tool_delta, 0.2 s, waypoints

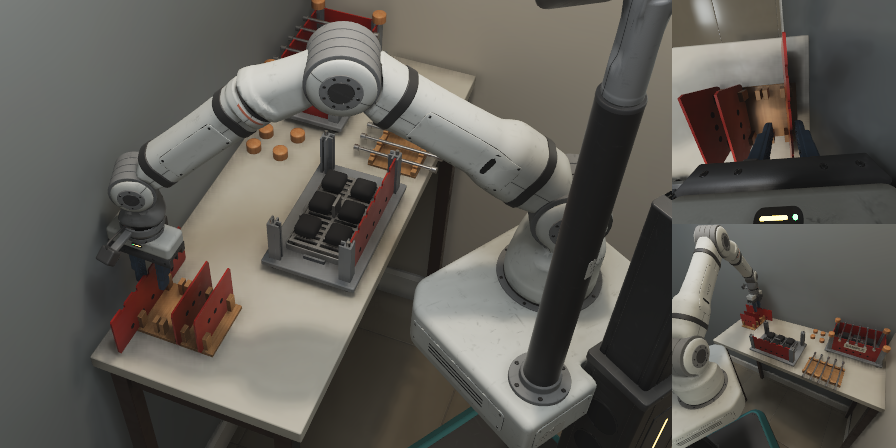R -299 1186 976, -4 100 1, -92 -4 38, 31. Base. Camera 1271, 0 73 68, 100 0 0

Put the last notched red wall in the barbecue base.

R500500499499500499469 B500500500
